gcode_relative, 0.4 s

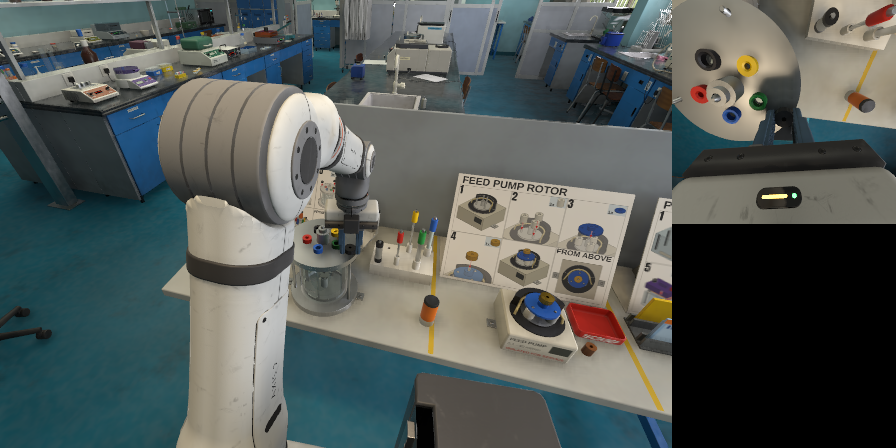R 0 -477 976, 0 0 -100, -99 -13 0, 25. Base. Head -80 37. Camera -62 65 1458, 14 -79 -60, -98 -17 0

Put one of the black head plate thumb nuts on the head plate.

G91 G1 X0.0 Y0.0 Z0.0 A0.0 B0.0 C0.0 S40.2
